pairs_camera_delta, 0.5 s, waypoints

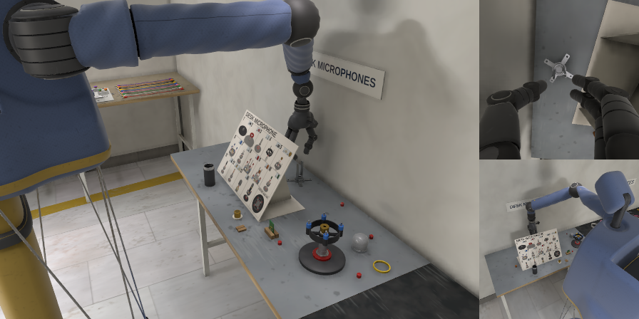R 244 -32 1527, 3 90 44, -87 24 -43, 44, tips 0 -34 176, 15 33 178, -15 32 178. Base. Camera 797, -3 -89 -45

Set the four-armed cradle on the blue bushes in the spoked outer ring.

position x=+1 y=+78 z=+40 rotation rx=+0.2 ry=-0.5 rz=-0.3 grip=+1 thumb thumb_x=+0 thumb_y=+0 thumb_z=+0 index index_x=+0 index_y=+0 index_z=+0 middle middle_x=+0 middle_y=+0 middle_z=+0 | base forward=+0 left=+0 turn_left=+0.0
